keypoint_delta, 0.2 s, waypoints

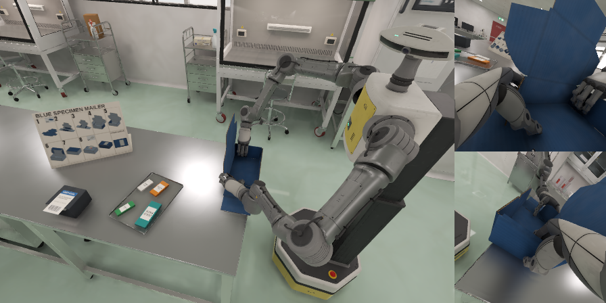R 125 866 970, -1 100 -7, -22 -8 -97, 12, tips 17 38 132, 25 66 134, 7 67 134, -11 72 130. L 57 861 772, 8 49 87, 94 24 -23, 87, tips 10 -1 135, 25 -105 135, 6 -104 135, -12 -99 131. Base. Camera 894, 2 66 75, 100 -3 0

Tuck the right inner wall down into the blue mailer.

R500503497497500489502502512t502531486i497483494m499491498r500496500 L492483487503502499495500501t499503499i500501500m500501500r500499500 B500500500
